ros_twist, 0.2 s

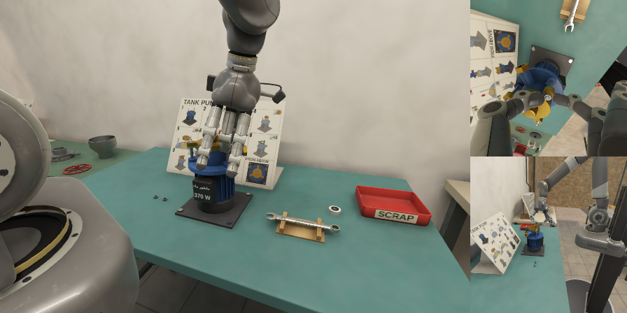R 464 97 201, 1 26 -97, -81 -56 -16, 13, tips 0 -19 158, 30 122 159, 0 17 160, -30 125 157. Camera 104 -285 371, 66 66 -36, 70 -71 -2

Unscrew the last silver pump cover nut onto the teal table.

twist: {linear: {x: -0.003, y: 0.000, z: 0.000}, angular: {x: 0.02, y: 0.48, z: -1.78}}
gripper: {position: 0.013}
thumb: {thumb_x: 0.000, thumb_y: 0.000, thumb_z: 0.000}
index: {index_x: 0.000, index_y: 0.000, index_z: 0.000}
middle: {middle_x: 0.000, middle_y: 0.000, middle_z: 0.000}
ring: {ring_x: 0.000, ring_y: 0.000, ring_z: 0.000}
